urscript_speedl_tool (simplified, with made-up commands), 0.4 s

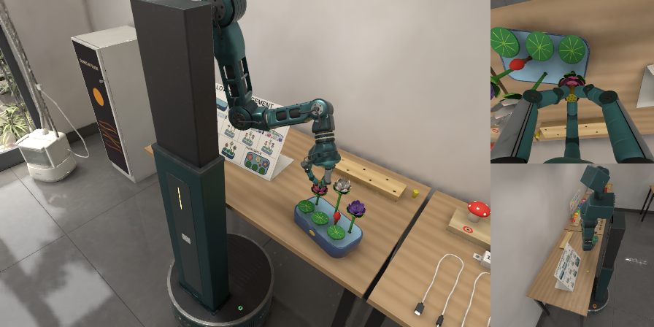R 259 688 808, 5 100 2, -17 -1 99, 12, tips 0 -13 151, 10 6 151, -15 9 151. Base. Camera 845, 1 61 80, 100 -1 0

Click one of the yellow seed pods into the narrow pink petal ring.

speedl(in_tool([-0.004, -0.001, -0.025, 0.00, 0.00, 0.00]), a=5)
rq_move(240)
set_thumb([0.000, 0.000, 0.000])
set_index([0.002, -0.008, -0.004])
set_middle([0.000, 0.005, 0.004])
set_base([0.000, 0.000, 0.000])
